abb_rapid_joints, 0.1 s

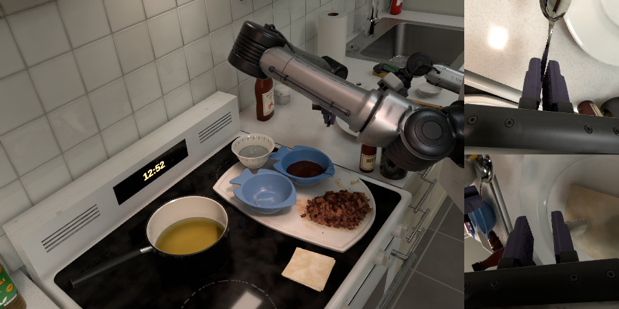R joints 58 9 -58 81 -94 69 27, 543 114 985, -10 76 -65, 43 -55 -71, 25. L joints -52 129 35 121 -90 46 35, 476 277 1002, 23 -11 -97, -45 -89 0, 7. Torso joints 422. Base. Camera -595 606 1677, 81 -1 -58, -9 -99 -10
T_ROB_R: MoveAbsJ [58.4,9.4,-58.0,81.2,-94.5,68.5,27.4], vmax, fine, tool0;
T_ROB_R: g_MoveTo 24.8;
T_ROB_L: MoveAbsJ [-52.2,129.4,35.3,120.7,-90.2,46.5,35.4], vmax, fine, tool0;
T_ROB_L: g_MoveTo 7.3;
Set_torso [421.7];
Set_base [0.0,0.0,0.0];

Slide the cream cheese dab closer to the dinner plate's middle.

T_ROB_L: MoveAbsJ [-52.2,129.9,35.1,119.9,-92.7,47.7,45.9], vmax, fine, tool0;
T_ROB_L: g_MoveTo 0.4;
Set_base [0.1,-0.1,0.0];
